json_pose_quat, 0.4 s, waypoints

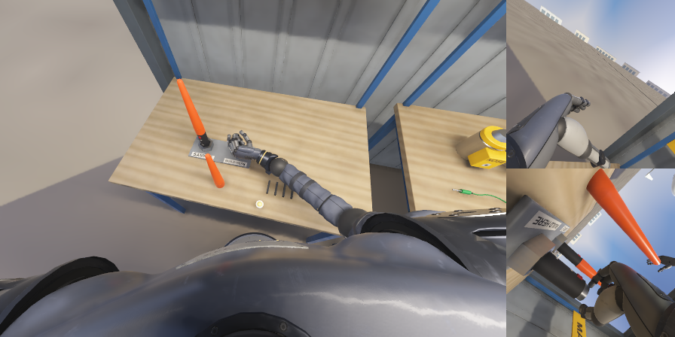R 565 -1 149, 96 25 14, -25 97 0, 21, tips 15 22 124, 15 73 126, 6 43 73, -10 40 64, -22 40 56. L 423 456 610, 93 -15 -34, -17 -98 -3, 96, tips 15 12 123, 21 -106 124, 4 -106 125, -13 -107 122, -28 -104 102. Base. Head -8 64. Camera 112 -8 747, 44 -6 -90, -14 -99 0
{"right": {"position": [0.565, -0.001, 0.149], "rotation": [0.748, -0.083, 0.652, 0.093], "gripper": 0.021, "thumb": [0.015, 0.022, 0.124], "index": [0.015, 0.073, 0.126], "middle": [0.006, 0.043, 0.073], "ring": [-0.010, 0.040, 0.064], "little": [-0.022, 0.040, 0.056]}, "left": {"position": [0.423, 0.456, 0.610], "rotation": [0.038, 0.816, -0.079, 0.571], "gripper": 0.096, "thumb": [0.015, 0.012, 0.123], "index": [0.021, -0.106, 0.124], "middle": [0.004, -0.106, 0.125], "ring": [-0.013, -0.107, 0.122], "little": [-0.028, -0.104, 0.102]}, "base": [0.000, 0.000, 0.000], "head": [-0.140, 1.111]}

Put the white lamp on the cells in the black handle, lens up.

{"right": {"position": [0.495, -0.013, 0.154], "rotation": [0.634, -0.100, 0.762, 0.079], "gripper": 0.027, "thumb": [0.015, 0.017, 0.124], "index": [0.015, 0.076, 0.126], "middle": [0.006, 0.043, 0.074], "ring": [-0.010, 0.040, 0.066], "little": [-0.022, 0.040, 0.059]}, "left": {"position": [0.423, 0.455, 0.610]}}
